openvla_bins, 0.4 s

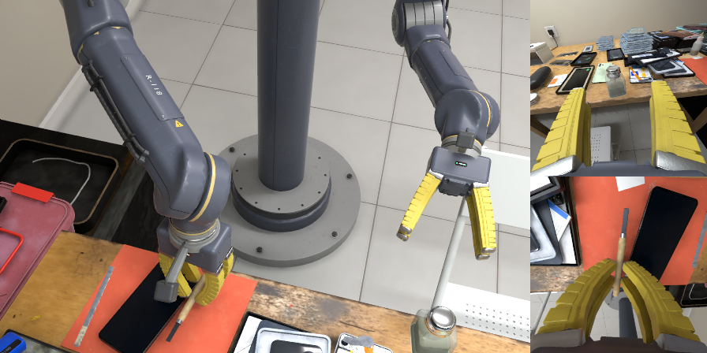R -103 173 881, -5 68 73, -91 -33 25, 8. L 271 103 870, -29 86 -42, -95 -24 18, 95. Camera 843, 1 -62 -79

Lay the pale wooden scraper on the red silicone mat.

145 140 133 128 128 128 15 128 128 128 128 128 128 220
